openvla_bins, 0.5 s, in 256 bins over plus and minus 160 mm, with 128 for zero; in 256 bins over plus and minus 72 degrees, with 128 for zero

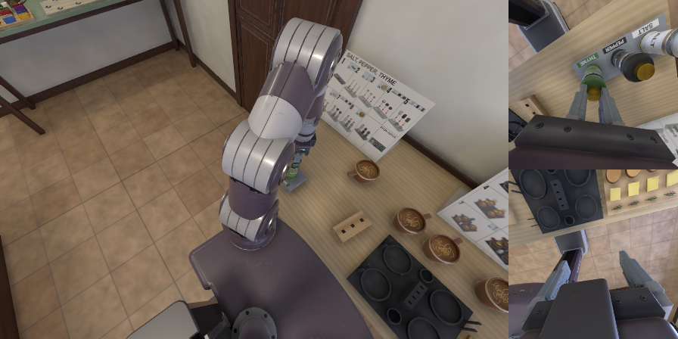R 436 405 364, 1 51 86, 57 70 -42, 94. L 150 -50 784, 1 49 87, 3 -87 49, 24. Base. Head 55 60. Camera 1692, 0 -50 -87

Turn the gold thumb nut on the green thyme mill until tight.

128 128 128 128 128 128 255 129 128 128 128 128 128 102 128 128 128 128 128
